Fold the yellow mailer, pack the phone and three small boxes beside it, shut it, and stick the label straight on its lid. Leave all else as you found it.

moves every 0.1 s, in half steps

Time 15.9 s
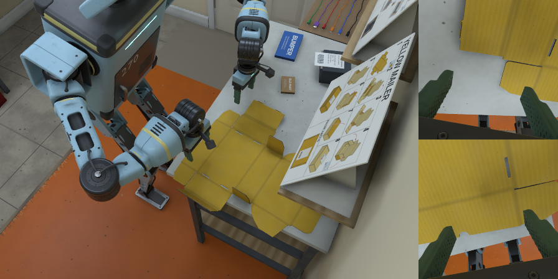C557 R478763409505600505440507420085e419707354 L522761467496600494441493420085e529705547

R490594503e501536511 L493594508
R497562499 L498562501
R500522500 L499522498
L500502500
L498502501
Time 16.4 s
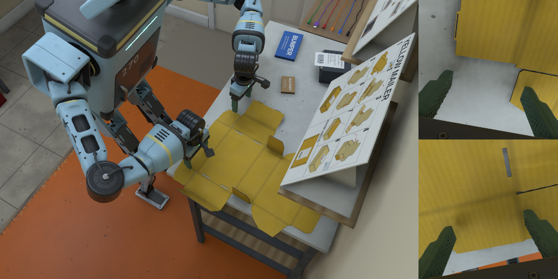C557 R475778410502600503440504420085e419712355 L520777469498600497441496419085e527711547

hold
hold
R479500471 L480498472
R459500440498498501500 L457498444e502506439
R449500426 L446498429e501508424
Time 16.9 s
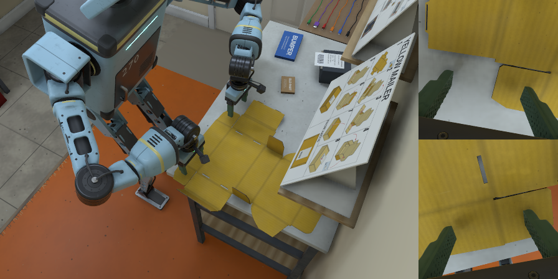C557 R470778402502600502441503419085e413711352 L514777462498600497441496420085e528712541

R455502431500496500500 L452500435502498499500e495510430
R473510460 L470510464e493512456
R490516487 L490518487
R498522501 L500524500
R503520501 L499520498498500501500
